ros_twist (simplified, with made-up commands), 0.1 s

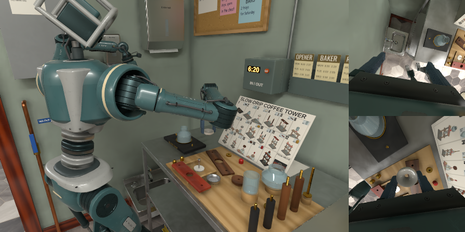R 493 -280 143, 1 1 -100, 77 -64 0, 52. L 511 226 349, 24 -19 -95, -40 -91 8, 110. Base. Camera -385 -722 566, 76 56 -33, 59 -81 -2

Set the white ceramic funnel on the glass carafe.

right_twist: {linear: {x: 0.068, y: 0.285, z: 0.049}, angular: {x: 0.00, y: 0.00, z: 0.00}}
right_gripper: {position: 0.042}
left_twist: {linear: {x: 0.000, y: 0.000, z: 0.000}, angular: {x: 0.00, y: 0.00, z: 0.00}}
left_gripper: {position: 0.110}
cmd_vel: {linear: {x: 0.000, y: 0.000}, angular: {z: 0.00}}
